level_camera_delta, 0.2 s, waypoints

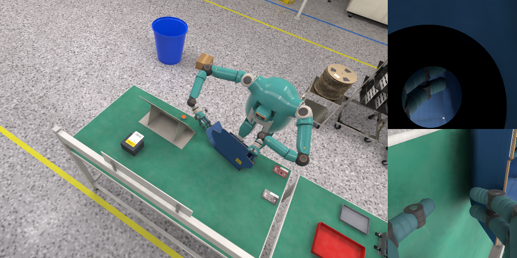R 247 1411 1029, 57 58 -58, 40 -82 -41, 40, tips 0 -29 145, 12 28 147, -12 28 147. L 525 1437 746, -42 63 -66, 78 -13 -61, 4, tips 0 8 145, 12 -13 145, -12 -13 145. Base. Camera 1464, 8 81 58, 99 -10 0

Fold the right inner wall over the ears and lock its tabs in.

R512481486497500497501t500499500i500499500m500500500 L501510501499500499496t500483491i500511496m500511496
